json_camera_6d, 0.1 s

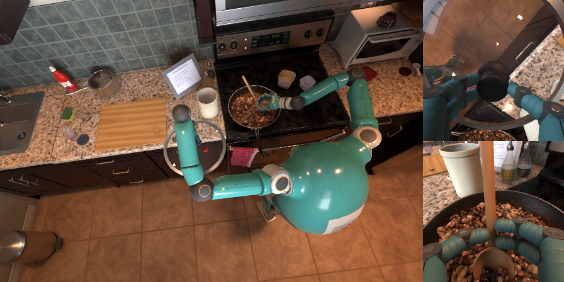R 269 -228 1213, -76 -13 64, 44 -83 35, 4, tips 0 -13 130, 12 9 131, -12 9 130. L -94 -3 990, 9 43 90, -68 -63 37, 33, tips 0 26 145, 12 -24 146, -12 -24 146. Base. Camera 1124, -8 -43 -90
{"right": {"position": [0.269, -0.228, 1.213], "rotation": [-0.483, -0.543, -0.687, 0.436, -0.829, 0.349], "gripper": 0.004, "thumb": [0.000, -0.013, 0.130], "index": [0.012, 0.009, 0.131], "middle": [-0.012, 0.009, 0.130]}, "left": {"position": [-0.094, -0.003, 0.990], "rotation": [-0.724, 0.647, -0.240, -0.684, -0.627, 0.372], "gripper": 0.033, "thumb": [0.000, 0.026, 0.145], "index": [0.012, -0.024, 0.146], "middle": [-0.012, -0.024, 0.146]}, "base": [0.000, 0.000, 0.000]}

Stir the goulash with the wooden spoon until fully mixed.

{"right": {"position": [0.207, -0.237, 1.224], "rotation": [-0.476, -0.556, -0.681, 0.467, -0.816, 0.340], "gripper": 0.000, "thumb": [0.000, 0.004, 0.118], "index": [0.012, -0.006, 0.121], "middle": [-0.012, -0.006, 0.120]}, "left": {"position": [-0.094, -0.004, 0.988], "rotation": [-0.724, 0.647, -0.239, -0.684, -0.627, 0.371], "gripper": 0.018, "thumb": [0.000, -0.004, 0.133], "index": [0.012, 0.000, 0.137], "middle": [-0.012, 0.000, 0.136]}, "base": [0.000, 0.000, 0.000]}
